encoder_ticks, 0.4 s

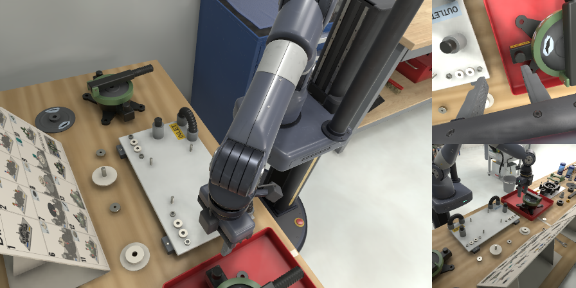R joints -37 44 67 1 69 35, 485 327 134, 0 1 -100, -4 100 1, 50. Torso joints 543. Base. Camera 709 546 740, -42 -53 -74, -86 50 13
1624,2545,2809,2055,2836,2442,50,543,0,0,2048

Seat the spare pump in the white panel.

1738,2461,2958,2054,2772,2318,50,543,0,0,2048
